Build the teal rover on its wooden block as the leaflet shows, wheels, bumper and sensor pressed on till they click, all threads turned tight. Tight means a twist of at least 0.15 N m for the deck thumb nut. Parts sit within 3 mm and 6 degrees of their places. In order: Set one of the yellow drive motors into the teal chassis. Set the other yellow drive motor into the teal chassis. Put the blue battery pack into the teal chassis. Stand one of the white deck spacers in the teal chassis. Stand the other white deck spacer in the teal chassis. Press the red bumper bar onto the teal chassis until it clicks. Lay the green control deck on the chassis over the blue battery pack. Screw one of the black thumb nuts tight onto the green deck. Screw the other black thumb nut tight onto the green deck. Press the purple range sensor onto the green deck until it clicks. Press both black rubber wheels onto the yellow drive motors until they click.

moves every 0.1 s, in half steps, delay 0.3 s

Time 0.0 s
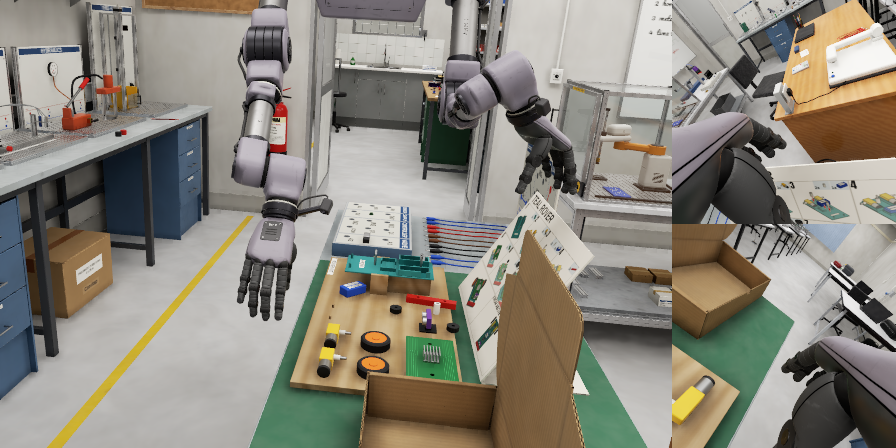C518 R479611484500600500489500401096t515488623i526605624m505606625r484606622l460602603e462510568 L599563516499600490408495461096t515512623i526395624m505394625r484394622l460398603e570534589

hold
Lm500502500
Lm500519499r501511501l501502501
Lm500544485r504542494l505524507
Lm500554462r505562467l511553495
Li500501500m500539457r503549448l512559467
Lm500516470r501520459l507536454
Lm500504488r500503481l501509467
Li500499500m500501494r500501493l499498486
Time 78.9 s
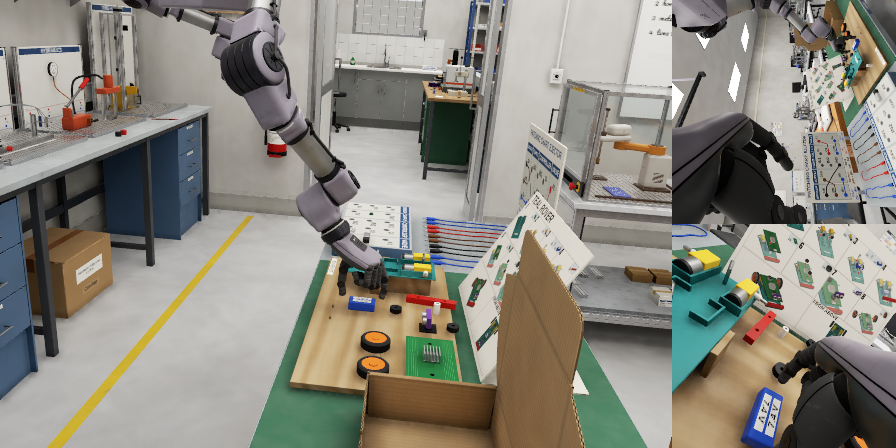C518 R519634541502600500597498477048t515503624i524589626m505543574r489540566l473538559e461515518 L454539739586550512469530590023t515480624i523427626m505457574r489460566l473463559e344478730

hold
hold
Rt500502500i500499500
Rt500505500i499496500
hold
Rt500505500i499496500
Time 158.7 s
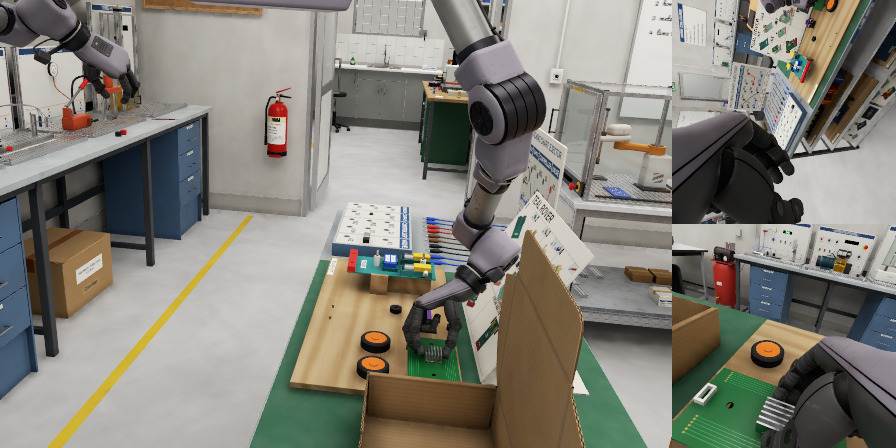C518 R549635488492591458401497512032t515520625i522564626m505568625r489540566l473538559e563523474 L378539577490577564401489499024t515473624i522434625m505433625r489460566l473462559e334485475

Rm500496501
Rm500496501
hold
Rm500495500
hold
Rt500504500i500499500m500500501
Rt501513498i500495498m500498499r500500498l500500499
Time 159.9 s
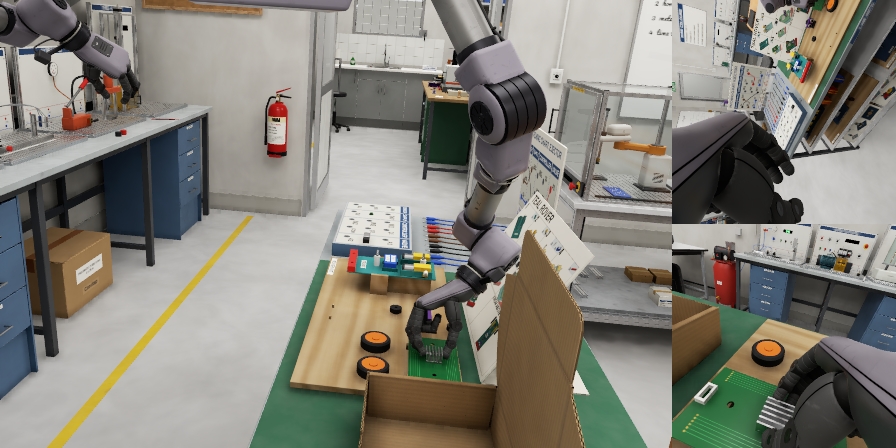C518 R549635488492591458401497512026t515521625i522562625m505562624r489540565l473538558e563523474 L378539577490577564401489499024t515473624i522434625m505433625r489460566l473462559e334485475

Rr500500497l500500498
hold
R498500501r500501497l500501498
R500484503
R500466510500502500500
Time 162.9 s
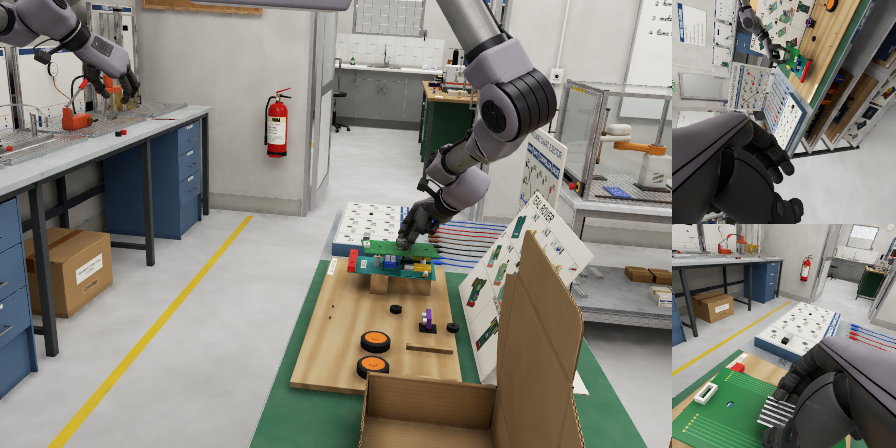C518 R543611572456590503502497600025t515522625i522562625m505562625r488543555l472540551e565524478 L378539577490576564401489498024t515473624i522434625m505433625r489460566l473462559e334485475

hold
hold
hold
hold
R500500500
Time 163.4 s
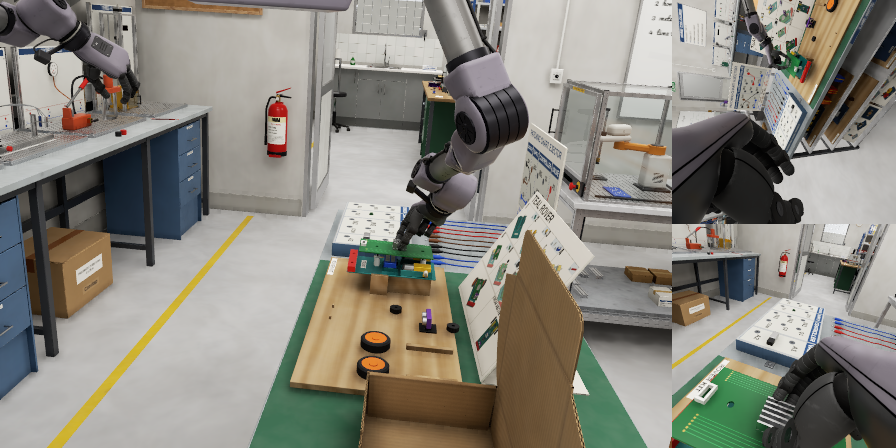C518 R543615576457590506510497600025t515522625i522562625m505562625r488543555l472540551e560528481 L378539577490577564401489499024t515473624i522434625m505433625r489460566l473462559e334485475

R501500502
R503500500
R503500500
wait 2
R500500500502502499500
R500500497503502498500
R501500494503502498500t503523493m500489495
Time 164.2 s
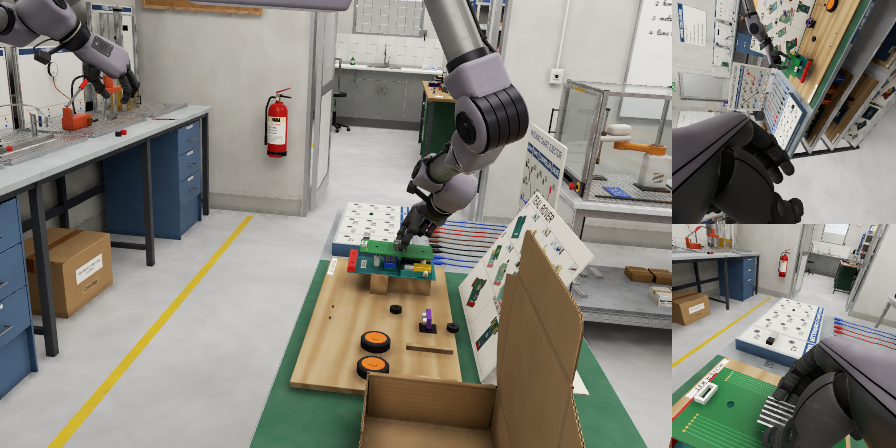C518 R543615576457590506510497600025t515522625i522562625m505562625r488543555l472540551e560528481 L378539577490577564401489499024t515473624i522434625m505433625r489460566l473462559e334485475

R502500496503502498500
hold
hold
hold
R502500499497500500500
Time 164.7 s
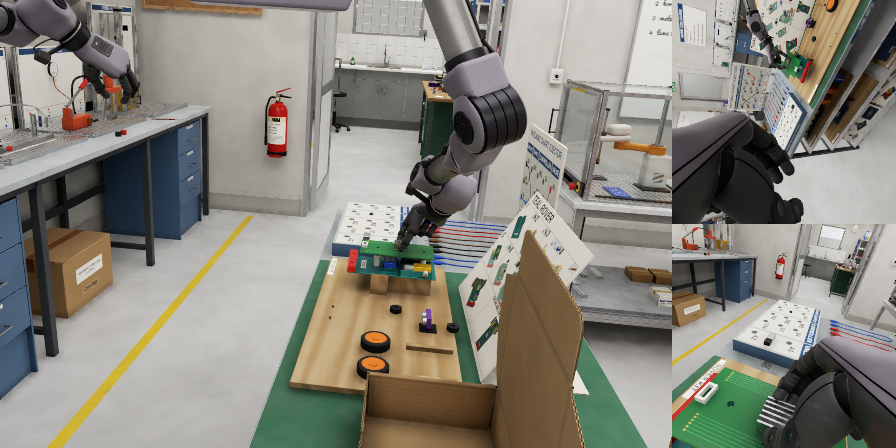C518 R543615576459591509511495599025t515522624i522562625m505562625r488543555l472540551e559528479 L378539577490577564401489499024t515473624i522434625m505433625r489460566l473462559e334485475

hold
R503504500
R500508500
R500512500
R500514500
R500516500
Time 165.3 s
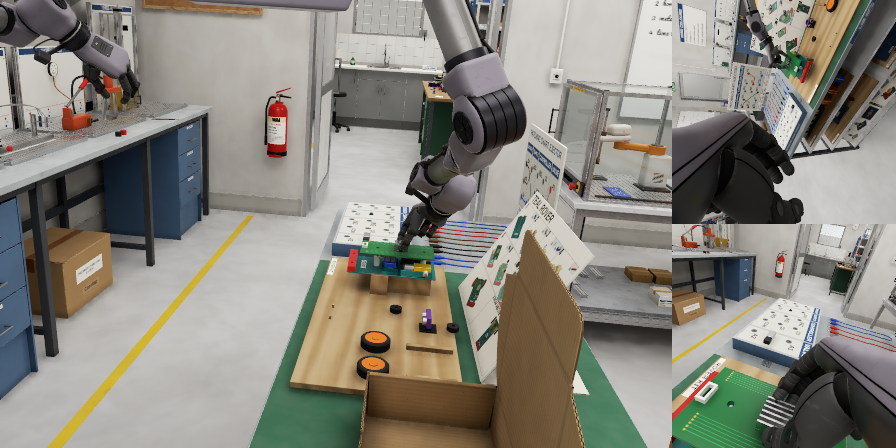C518 R544616575459591508511496599025t515522624i522562625m505562625r488543555l472540551e559528480 L378539577490577564401489499024t515473624i522434625m505433625r489460566l473462559e334485475

R500514500
hold
hold
hold
Rt501512498i500494498m500495498
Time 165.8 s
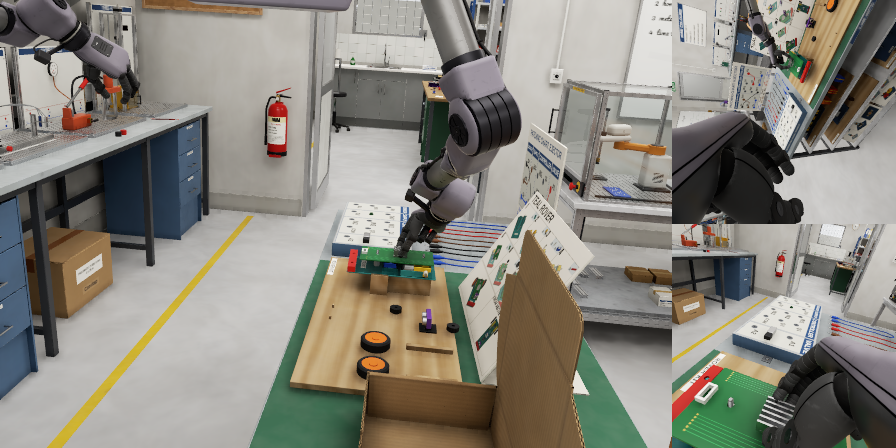C518 R544619576459591508511496599025t515522624i522562625m505562625r488543555l472540551e557529481 L378539577490576564401489499024t515473624i522434625m505433625r489460566l473462559e334485475

R500500500t501500500i500499500m500499500
Rt500499500i500501500m500501500
hold
Rt500500499i500501500m500501500
Ri500501500m500501500
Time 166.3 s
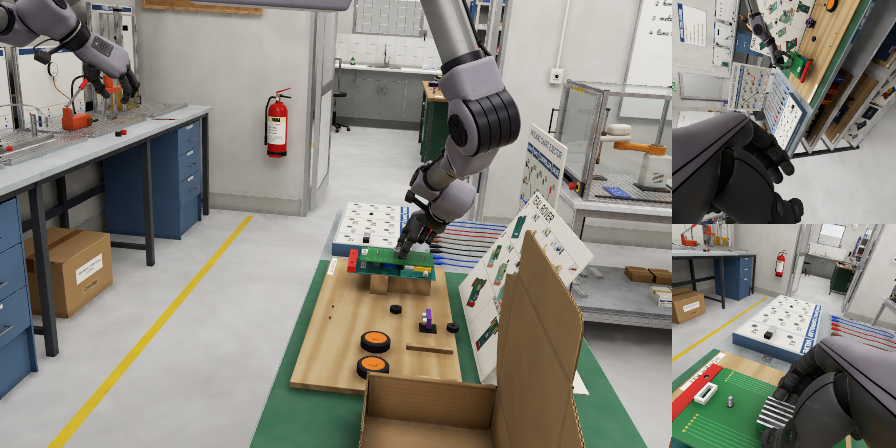C518 R544619576459591508511496599028t515520625i522563626m505563625r488543555l472540551e557529482 L378539577490577564401489499024t515473624i522434625m505433625r489460566l473462559e334485475

Rt500496500i500505500m500505500r500500501
Rt500493500i501511500m500512500r500498505l500499504
Rt500495501r500497506l501497505
Rt500499500m500506500r500498507l501498506
Rt500502500r500499505l500499504
Rt500503500r500500504l500500503
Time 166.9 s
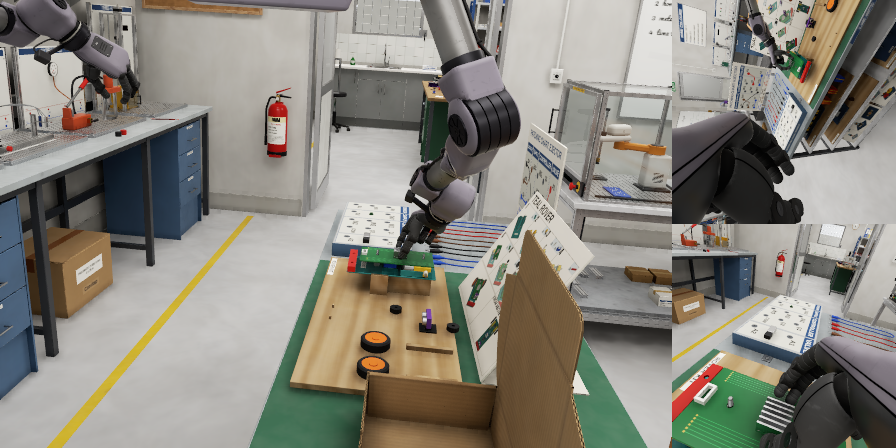C518 R544619575459591508511496599044t515514624i523573626m505574625r489541560l473539554e557529481 L378539577490577564401489499024t515473624i522434625m505433625r489460566l473462559e334485475

Rt500503500l500500502
hold
hold
R504480499
R508462497t500501500i500499500m500499500
R514460489502488499500t500503500i500498500m500498500
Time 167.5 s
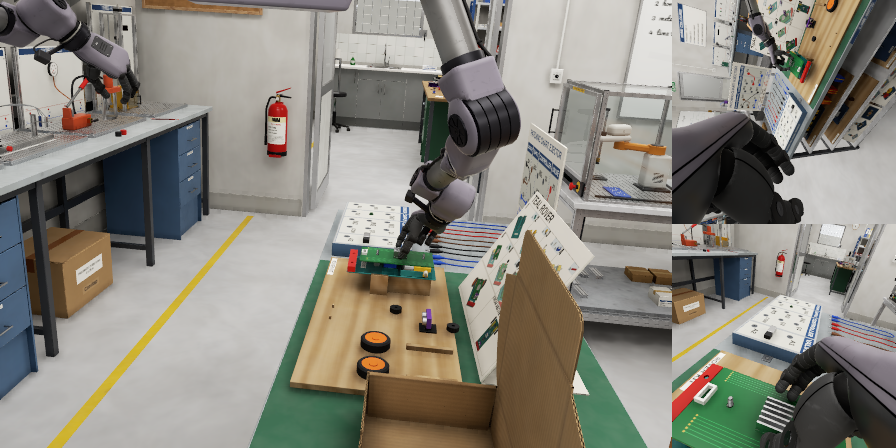C518 R544619575459591508511496599043t515518624i523575626m505575625r489540566l473538559e557529481 L378539577490577564401489499024t515473624i522434625m505433625r489460566l473462559e334485475

R514472482506476498500t500508499i500495499m500496499r500500498l500500499
R513484478508468497500t500501500i500499500m500499500r500500501l500500501
R511494474508464497500i500501500m500501500r500500501
R511498474506460498500l500500501
R512502473506460498500
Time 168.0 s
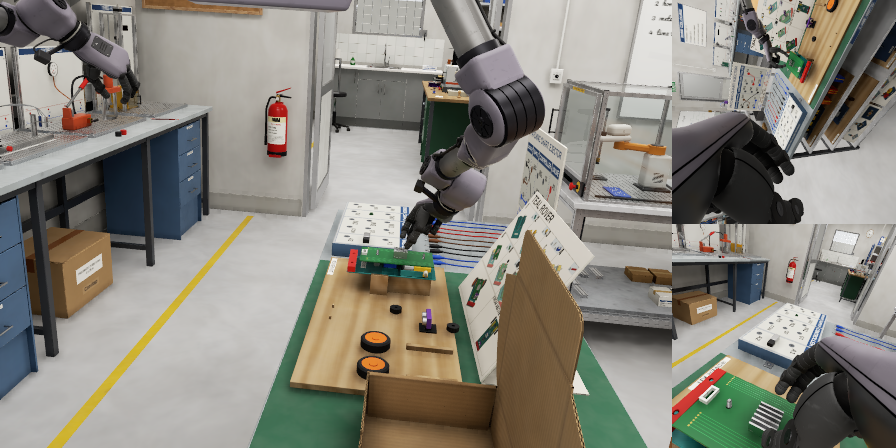C518 R547612572460591505497493600034t515523624i523572625m505572625r489540565l473538559e568523479 L378539577491577564401489499024t515473624i522434625m505433625r489460566l473462559e334485475

R512504473508462497500
R510504473509462498500
R511504474509460498500
R511504474508460497500
R510506473506460498500
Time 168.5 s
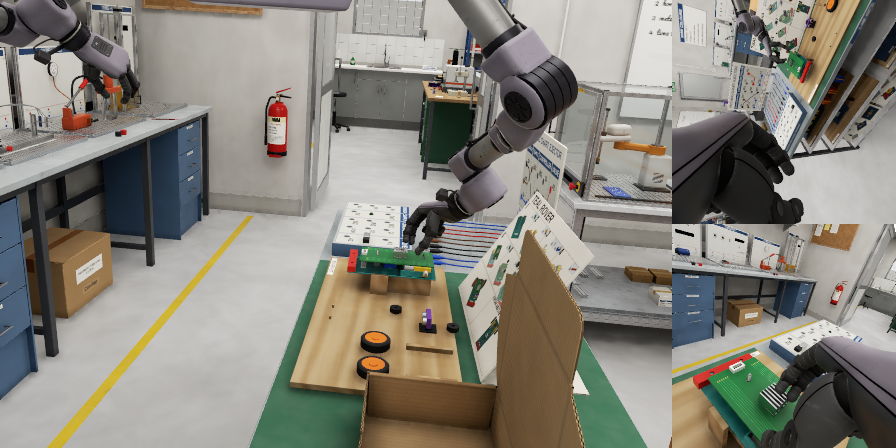C518 R549612565462593499464487592039t515520624i523573625m505574625r489540566l473538560e580516485 L378539577490577564401489499024t515473624i522434625m505433625r489460566l473462559e334485475

R511506472506462498500
R511506474506462498500
R510506473508462497500
R510508473508460497500
R511508472508460497500
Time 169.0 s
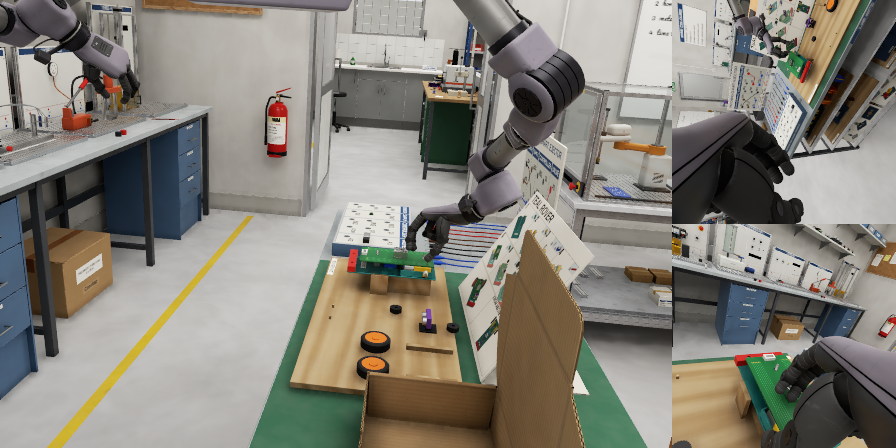C518 R552614557466594492434482573039t515520624i523573625m505574625r489540566l473538560e583515490 L378539577490577564401489499024t515473624i522434625m505433625r489460566l473462559e334485475

R511508474508462497500
R510508473508462497500
R510508470505462496500
R510508473505460496500
R510510473508462497500
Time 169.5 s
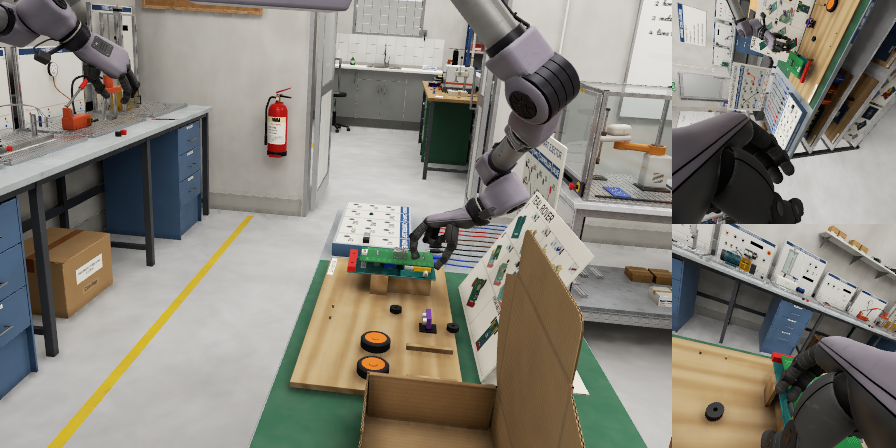C518 R555616551472595489414480547039t515520624i523573625m505574625r489540566l473538560e582516493 L378539577490576564401489499024t515473624i522434625m505433625r489460566l473462559e334485475

R510510473508464497500
R508510471508462497500
R510510473508462497500
R510510473506462495500
R510510473506462495500
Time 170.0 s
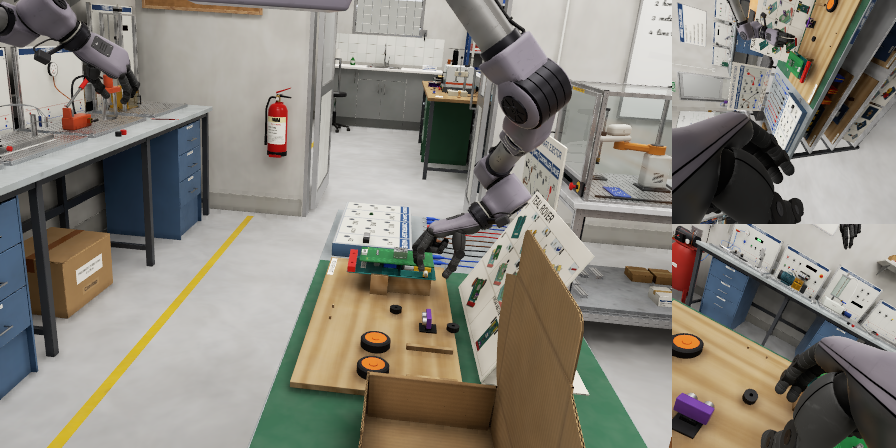C518 R558618542480597488402481509039t515520624i523573625m505574625r489540566l473538560e580519495 L378539577490577564401489499024t515473624i522434625m505433625r489460566l473462559e334485475

R510510473508462497500
R508510471508462497500
R510512470508462497500
R508512471506462495500
R511512472506462495500
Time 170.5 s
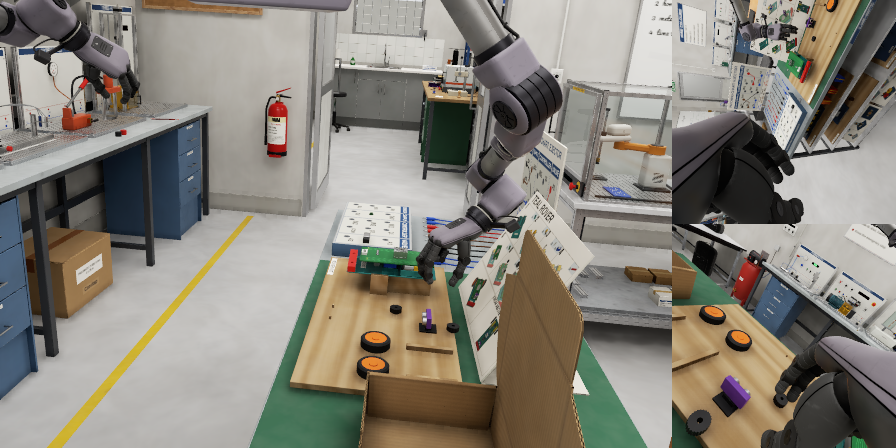C518 R561621535487599489405484474039t515520624i523573625m505574625r489540566l473538560e576522495 L378539577490577564401489499024t515473624i522434625m505433625r489460566l473462559e334485475

R510514473508462497500
R510514473508462497500
R508514471508462497500
R510516470506464495500
R510516470506464495500
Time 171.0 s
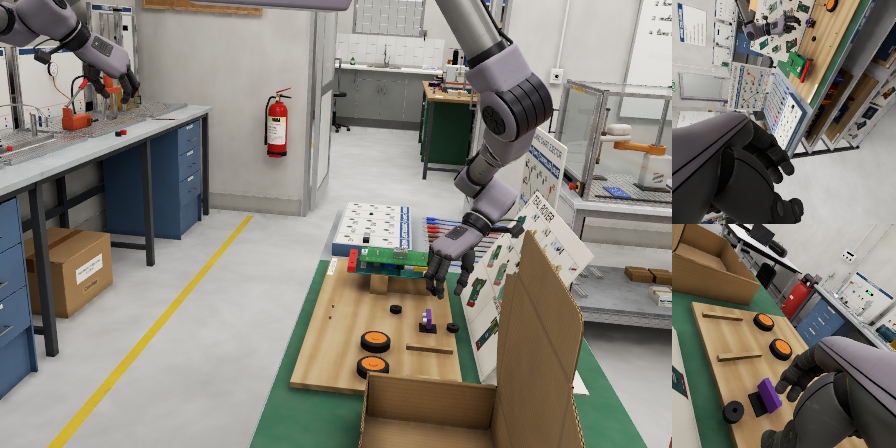C518 R564625528493599493419490442039t515520624i523574625m505574625r489540566l473538560e572524492 L378539577490577564401489499024t515473624i522434625m505433625r489460566l473462559e334485475

R508514477505468496500
R505512484506476498500
R504506492503488498500
R501502494
hold
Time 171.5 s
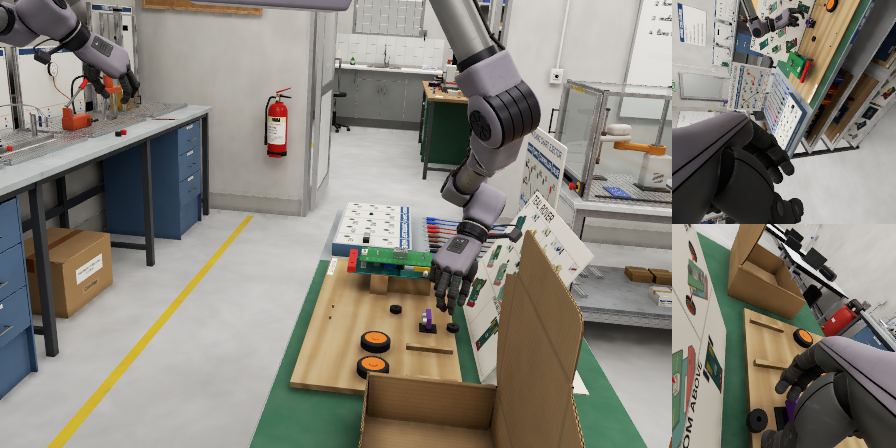C518 R566628522497600496438495422039t515520624i523574625m505574625r489540566l473538560e567526489 L378539577490577564401489499024t515473624i522434625m505433625r489460566l473462559e334485475

R498500501500500500500
hold
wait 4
R499514498
R498530497
R496538498
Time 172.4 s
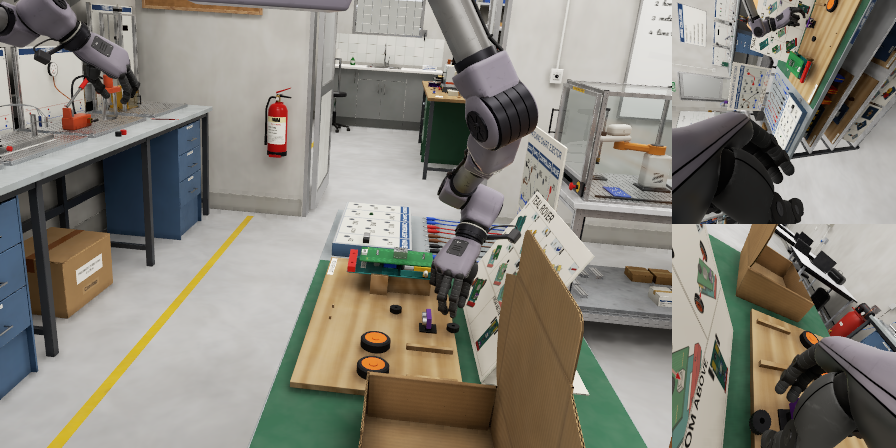C518 R566629521498600497441497420039t515520624i523574625m505574625r489540566l473538560e566527488 L378539577490577564401489499024t515473624i522434625m505433625r489460566l473462559e334485475

R498538497
R499532498
R500524500
R500512500
hold
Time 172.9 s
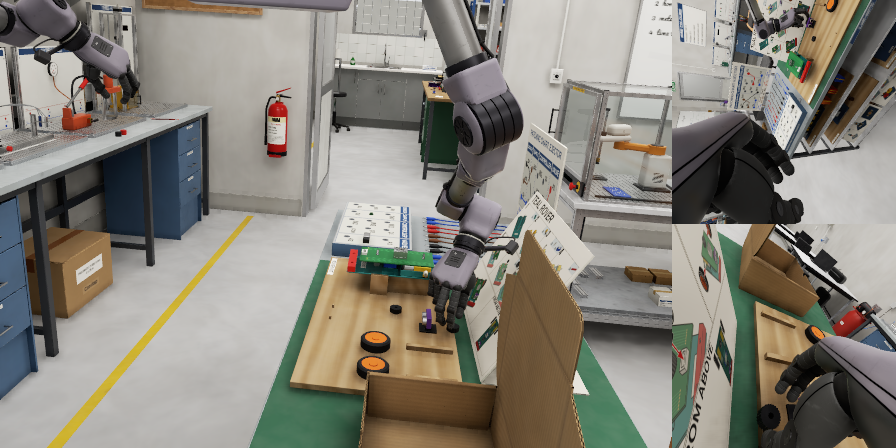C518 R566636520498600497441497420039t515520624i523574625m505574625r489540566l473538560e561531492 L378539577490576564401489498024t515473624i522434625m505433625r489460566l473462559e334485475

hold
Rt500502500i500498500m500499500
Rt500505500i500495500m500495500
hold
Rt500504500i500495500m500495500
